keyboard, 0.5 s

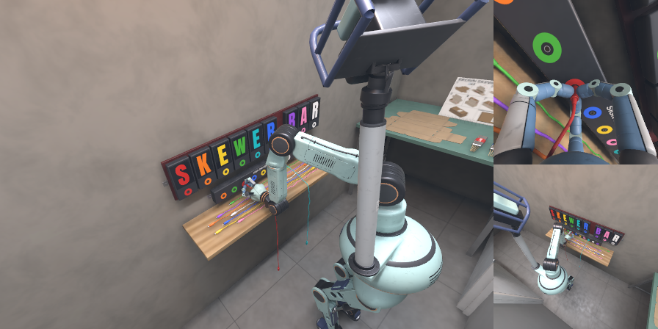R -89 795 979, -63 4 78, 66 -50 56, 6, tips 0 -12 132, 9 5 132, -10 6 132. Base. Camera 1661, -6 56 83, 99 10 0

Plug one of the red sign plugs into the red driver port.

> z13
